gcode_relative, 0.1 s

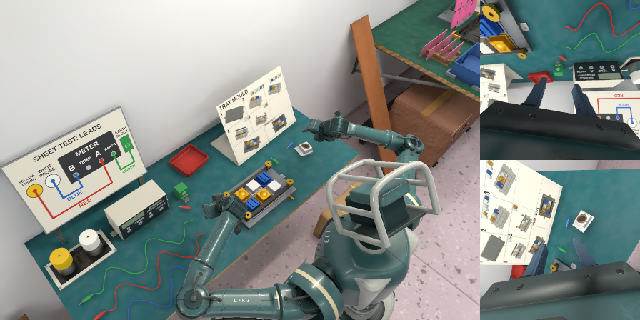R 502 -365 216, 60 -19 -77, -73 -53 -44, 50. L 505 184 217, 63 -7 -77, 27 95 14, 50. Base. Camera -60 649 1362, 44 -46 -77, -69 -73 4

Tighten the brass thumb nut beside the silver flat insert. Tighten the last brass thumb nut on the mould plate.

M2
